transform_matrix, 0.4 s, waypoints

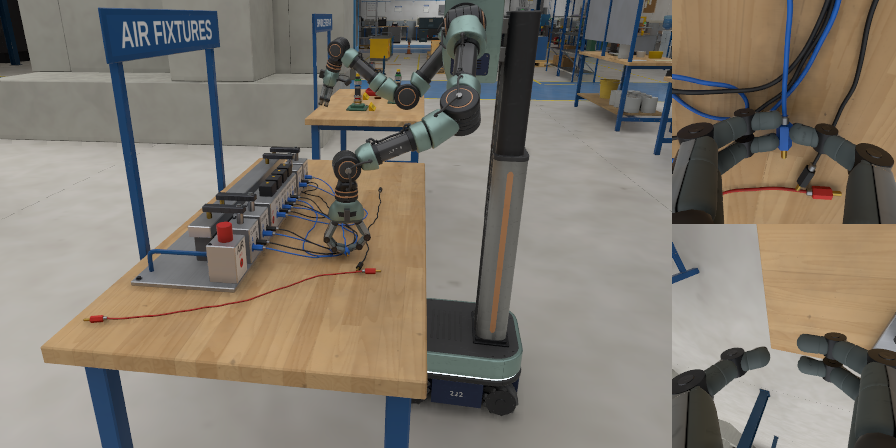R 599 -247 261, 32 -24 -92, -9 96 -28, 23, tips 0 -21 130, 12 19 131, -12 20 131. L 341 603 2, 0 0 -100, -97 -23 0, 7, tips 0 13 129, 12 -10 130, -12 -12 130. Base. Camera 98 1858 584, 20 -91 -37, -98 -21 -1
right matrix: -0.943 -0.092 0.319 0.599 -0.174 0.955 -0.239 -0.247 -0.283 -0.281 -0.917 0.261; gripper: 0.023; thumb: 0.000 -0.021 0.130; index: 0.012 0.019 0.131; middle: -0.012 0.020 0.131
left matrix: 0.226 -0.974 0.001 0.341 -0.974 -0.226 -0.002 0.603 0.002 0.000 -1.000 0.002; gripper: 0.007; thumb: 0.000 0.013 0.129; index: 0.012 -0.010 0.130; middle: -0.012 -0.012 0.130
base: 0.000 0.000 0.000

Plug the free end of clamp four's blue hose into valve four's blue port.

right matrix: -0.944 -0.092 0.316 0.599 -0.172 0.957 -0.235 -0.248 -0.280 -0.277 -0.919 0.260
left matrix: 0.226 -0.974 0.000 0.343 -0.974 -0.226 -0.003 0.593 0.003 0.000 -1.000 0.050; gripper: 0.000; thumb: 0.000 0.008 0.127; index: 0.012 -0.005 0.128; middle: -0.012 -0.006 0.128
